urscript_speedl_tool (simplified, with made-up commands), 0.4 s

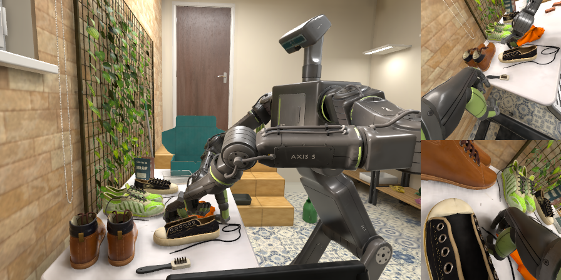R -123 467 927, 0 100 -1, -88 0 48, 6, tips 17 32 107, 18 62 108, 6 43 74, -10 40 66, -21 39 59. L 4 268 579, 10 98 14, 78 0 -62, 16, tips 17 -25 107, 17 -69 108, 6 -44 74, -10 -40 66, -22 -39 60. Base. Camera 467, 0 13 99, 100 -2 0

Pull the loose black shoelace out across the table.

right: speedl(in_tool([0.000, 0.000, 0.008, 0.00, 0.00, 0.00]), a=5)
right: rq_move(255)
right: set_thumb([0.000, 0.013, 0.000])
right: set_index([0.000, -0.010, 0.001])
right: set_middle([0.000, 0.000, 0.000])
right: set_ring([0.000, 0.000, 0.000])
right: set_little([0.000, 0.000, 0.000])
left: speedl(in_tool([0.000, 0.000, 0.000, 0.00, 0.00, 0.00]), a=5)
left: rq_move(213)
left: set_thumb([0.000, 0.000, 0.000])
left: set_index([0.000, 0.000, 0.000])
left: set_middle([0.000, 0.000, 0.000])
left: set_ring([0.000, 0.000, 0.000])
left: set_little([0.000, 0.000, 0.000])
set_base([0.000, 0.000, 0.000])
